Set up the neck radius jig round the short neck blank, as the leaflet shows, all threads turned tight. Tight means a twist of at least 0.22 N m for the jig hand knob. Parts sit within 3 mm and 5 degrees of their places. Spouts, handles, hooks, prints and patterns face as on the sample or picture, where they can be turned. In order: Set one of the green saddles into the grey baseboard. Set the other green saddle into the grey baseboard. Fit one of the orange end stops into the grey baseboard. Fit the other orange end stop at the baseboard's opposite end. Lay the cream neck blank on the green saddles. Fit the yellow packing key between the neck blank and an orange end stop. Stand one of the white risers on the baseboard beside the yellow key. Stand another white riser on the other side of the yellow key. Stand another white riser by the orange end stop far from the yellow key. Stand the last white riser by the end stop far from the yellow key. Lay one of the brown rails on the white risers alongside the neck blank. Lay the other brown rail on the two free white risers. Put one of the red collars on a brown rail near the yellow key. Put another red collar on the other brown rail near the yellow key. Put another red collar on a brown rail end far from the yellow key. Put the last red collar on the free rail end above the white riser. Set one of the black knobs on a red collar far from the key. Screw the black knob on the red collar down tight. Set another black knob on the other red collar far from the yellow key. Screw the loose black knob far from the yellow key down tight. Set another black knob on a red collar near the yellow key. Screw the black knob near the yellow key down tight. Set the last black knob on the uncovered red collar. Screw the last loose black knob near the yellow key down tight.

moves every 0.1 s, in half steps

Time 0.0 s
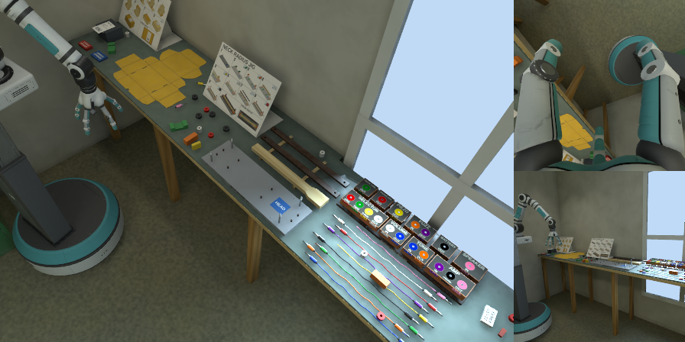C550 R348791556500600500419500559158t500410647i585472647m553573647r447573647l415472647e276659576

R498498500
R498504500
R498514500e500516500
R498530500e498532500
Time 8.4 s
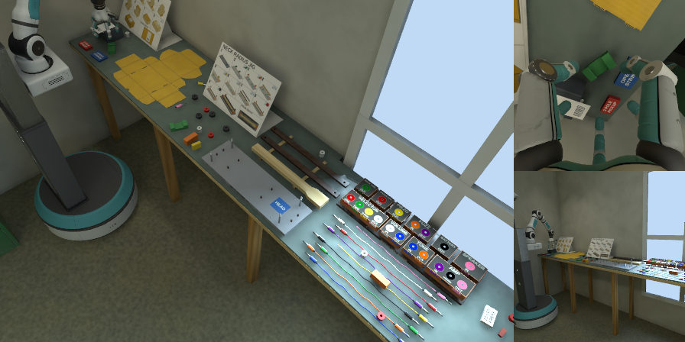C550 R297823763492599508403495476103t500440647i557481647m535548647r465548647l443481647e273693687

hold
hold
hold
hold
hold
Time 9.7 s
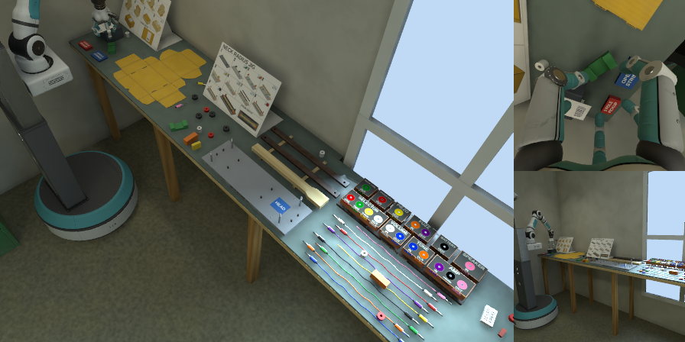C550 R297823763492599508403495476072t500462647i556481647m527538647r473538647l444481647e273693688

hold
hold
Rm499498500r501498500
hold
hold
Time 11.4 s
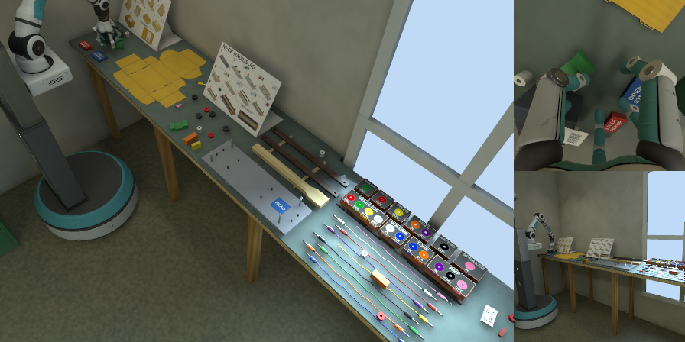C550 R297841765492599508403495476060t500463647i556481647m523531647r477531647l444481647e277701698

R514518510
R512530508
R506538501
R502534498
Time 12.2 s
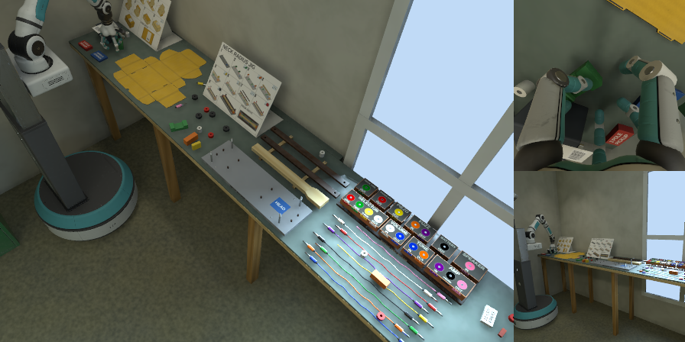C550 R300848767496599510403498476056t500470643i556481647m523531647r477531647l444481647e279706702

Rt500487507
Rt500485507
Rt500483507
Rt500482507
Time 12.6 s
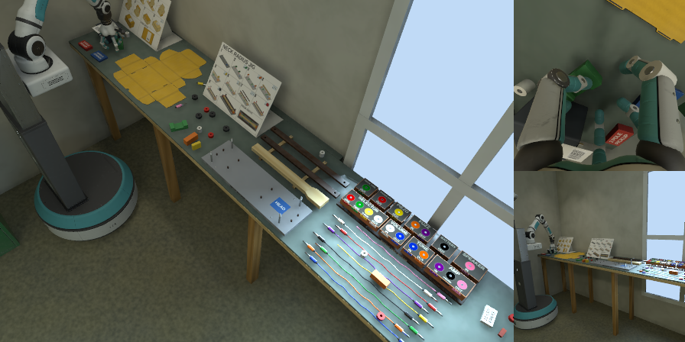C550 R300848767496599510403499476057t500469644i556481647m523531647r477531647l444481647e278706702

R493532493t500480507
R493530493t500478507
R495516493t500477507
R497500494t500476506
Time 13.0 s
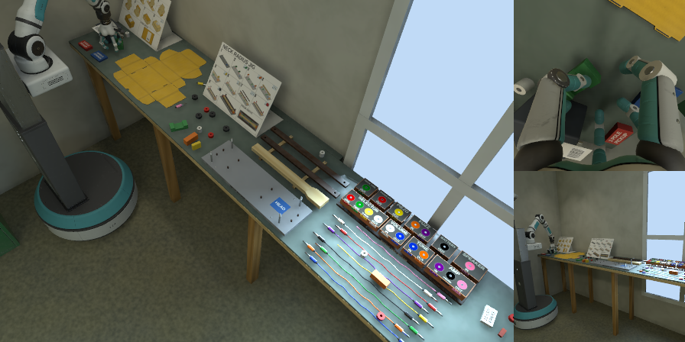C550 R299847767496599510403499476059t500465647i556481647m523531647r477531647l444481647e278705702

R499472496
R501442496t500487501
R501422496t500508497
R499422494t500516496
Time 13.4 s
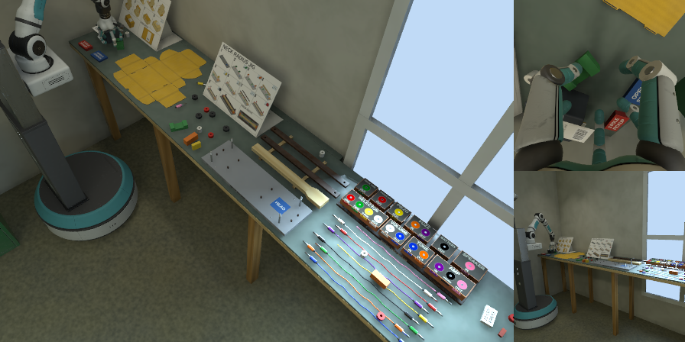C550 R299836766493599508403495475071t500447650i556481647m523531647r477531647l444481647e276700696

R499440496t500515497
R500460498t500510498
R500480500
hold
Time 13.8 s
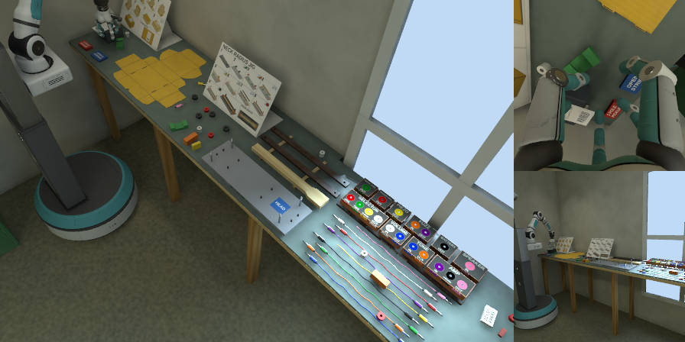C550 R299827766492599508403495475061t500462647i556481647m523531647r477531647l444481647e275696691

hold
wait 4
Ri486505500l487496500
hold
Ri486505500l487496500
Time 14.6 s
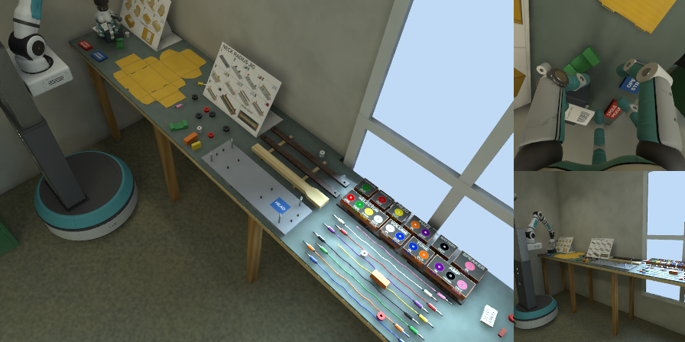C550 R299827766492599508403494475060t500463647i548484647m523531647r477531647l436479647e275696692

Rl493498500
Rl496499500
hold
hold
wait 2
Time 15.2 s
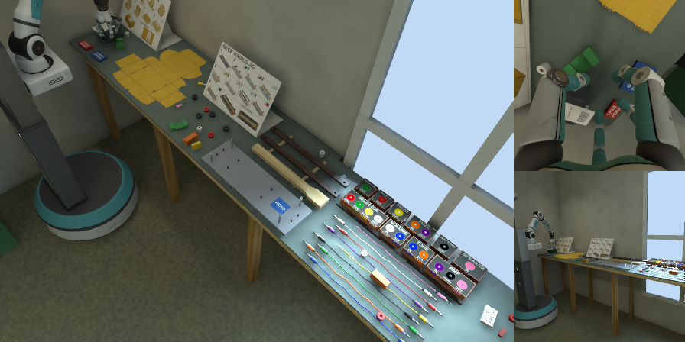C550 R299827766492599508403494475060t500463647i541487647m523531647r477531647l429477647e275696692

R513500504
R525504514
R536514522
R539526525
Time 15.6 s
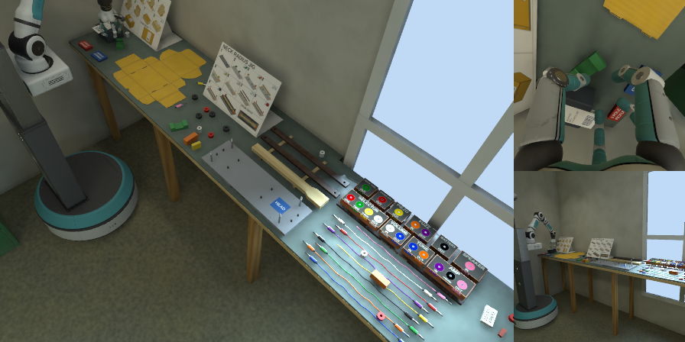C550 R304829770492599508403494475060t500463647i541487647m523531647r477531647l429477647e277699695

R527544515502498500500
R511556504
R502546500
R500530498
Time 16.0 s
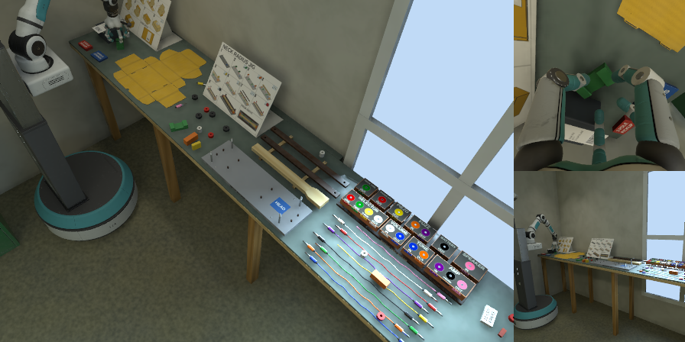C550 R308840772492599508403494474060t500463647i541487647m523531647r477531647l429477647e282706701

R499514496
hold
hold
R500498498
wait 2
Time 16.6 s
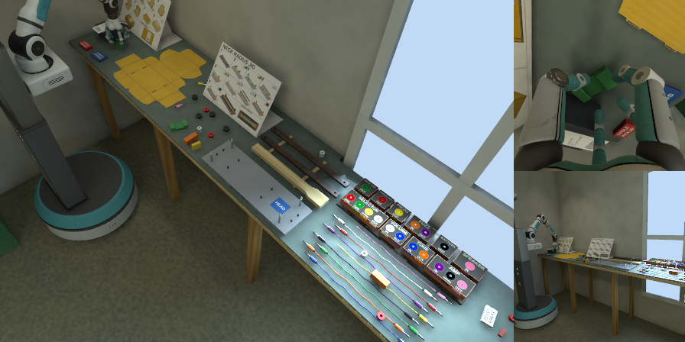C550 R308842772492599509403495474060t500463647i541487647m523531647r477531647l429477647e282707701

hold
R498510498
R498524498
R498534498
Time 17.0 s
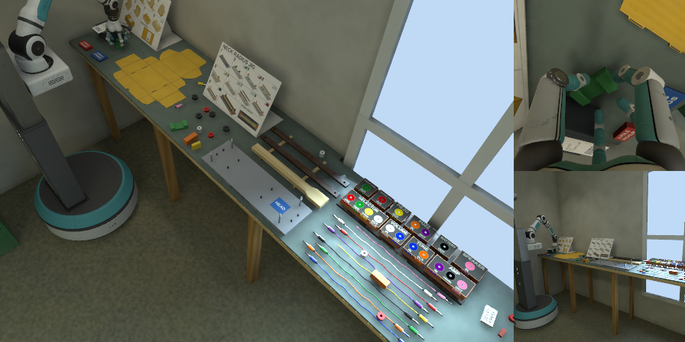C550 R307846772492599509403495474060t500463647i541487647m523531647r477531647l429477647e282708703

R500536498
R500530498
R502522498
R499512496
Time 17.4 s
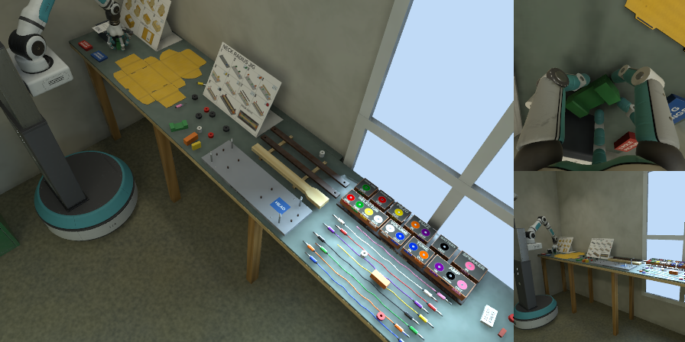C550 R308852772492599508403495474060t500463647i540487646m523531647r477531647l429477647e284713706

R499502496
Ri501499500
hold
Ri502499501
Ri503499501
Ri503499502
hold
Rt500502500i499500500m499499500r501499500
Rt500505500i496502500m497496500r503496500l503501499
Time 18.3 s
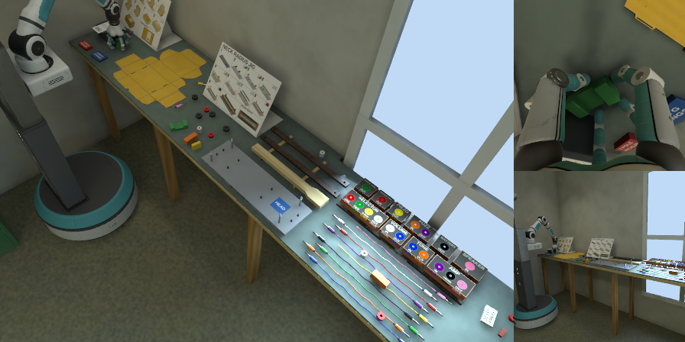C550 R307852772493599508403495474059t500464647i540487647m523531646r477531646l429477647e284713706

Rt500505500i495502500
Rt500505500m497496500r503496500l504501500
Rt500505500i495501500m497496500r503496500l505502500
Rt500505500i495501500m497496500r503496500l505502500
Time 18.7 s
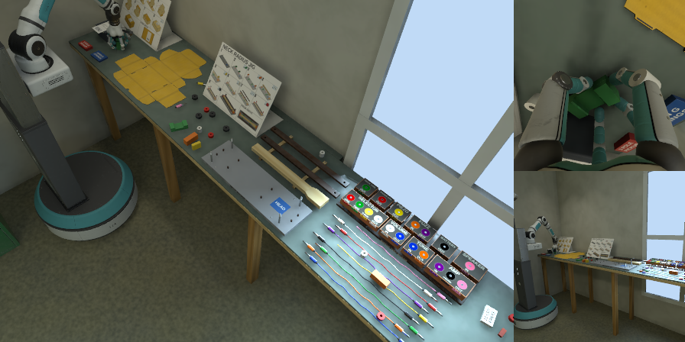C550 R307852772493599508403495474049t500470647i536488646m520527647r480527647l433478647e284713706

Rt500505500i495501500m497496500r503496500l505501500
Rt500501500i501500500m497496500r503496500l500499500
Rt500503499i497501499m498497499r502498499l504501500
Rt500506497i493503498m496494497r504494497l509503501
Rt500510496i488504496m494491495r506491495l515505500
Rt500510496i487504496m494490495r506490495l515505500
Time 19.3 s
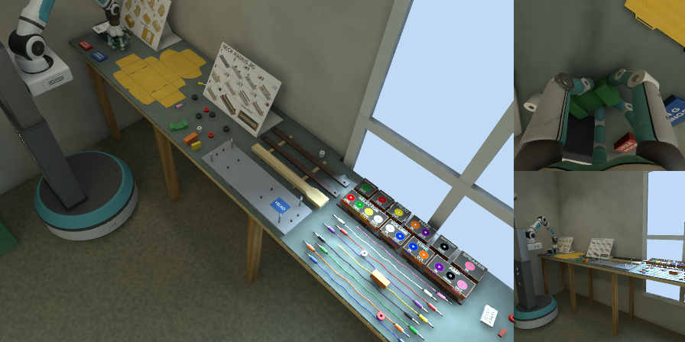C550 R307852772492599508403495474041t500472647i534489646m517524646r483524646l435479647e284713706

hold
Ri488503496r504491496
hold
Rm496490495
hold
R500496498
R500480498
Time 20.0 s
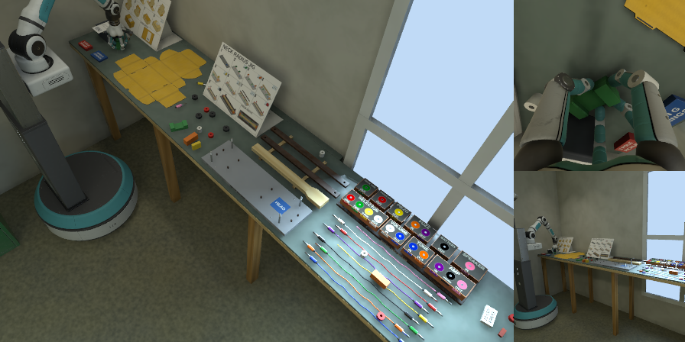C550 R307852772492599508403495474040t500473647i533489646m516524646r484524646l436480647e284713706

R499458496i488502496r503490496
R501432494500506500500
R502412489500514500500m497490496r502490497l514503500
R501406473498524500500
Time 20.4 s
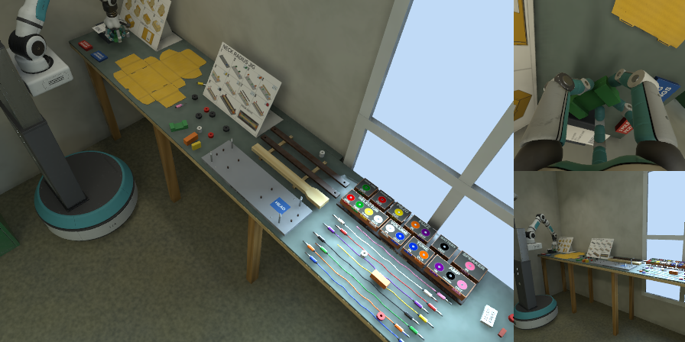C550 R308836771493599509402495482040t500473647i533489646m516524646r484523646l436479647e281705699

R504412453498534500500
R507432428498542500500
R508452411498546500500
R508474401498550500500
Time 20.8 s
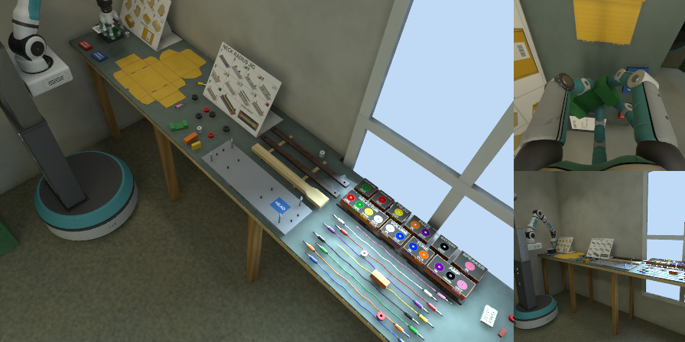C550 R309823754496599510401495515040t500473647i533489646m516524646r484523646l436479647e276692684

R510490397498552500500
R509498395500550500500m498490497l514504500
R509498395500550500500
R509498395500548500500
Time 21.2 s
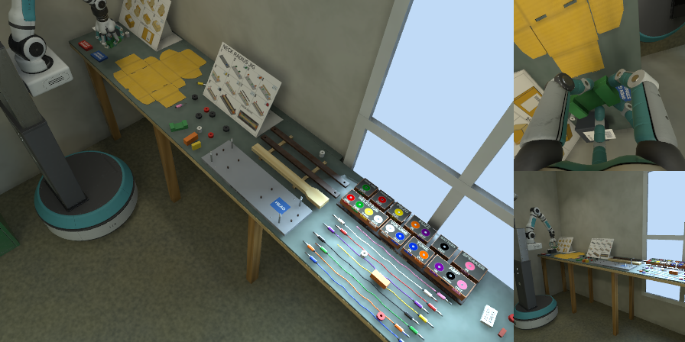C550 R311822734500599511412494548041t500473647i533489646m517524646r484523646l436479647e273684670

R509498395500542500500
R508498399500536500500
R507498407500528498500m498490496r501491497
R505500428500516498500
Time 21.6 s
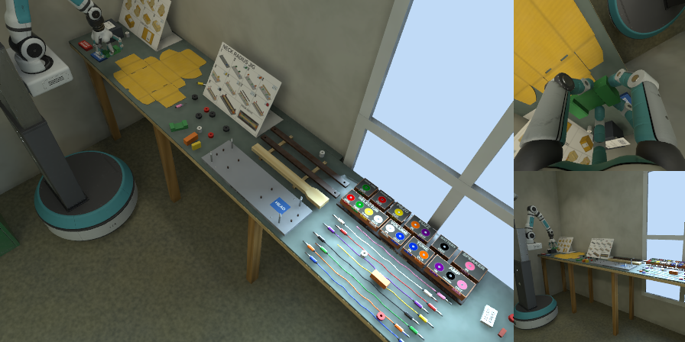C550 R313822710504599512430494572041t500473647i533489646m517524646r484523646l436479647e268680658

R506500452500506500500
R504500475
hold
hold
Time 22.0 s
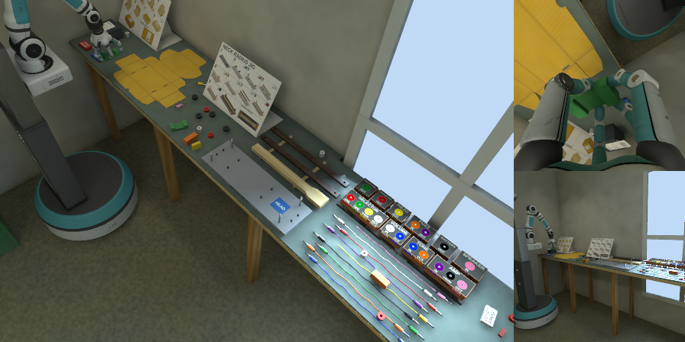C550 R313822706503599512431494573040t500473647i533489646m517524646r484523646l436479647e267680655

Rt500509496i487502496m499490497r500491497
R500498498
B500498500
B500494500
B500489500
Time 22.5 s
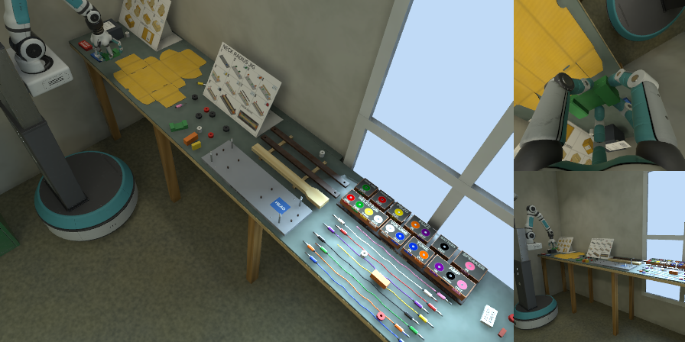C550 R313822706504599511431494572041t500472647i533489646m517524646r483523646l436479647e267680654

B501485500
B501481500
B501477500
B501473500
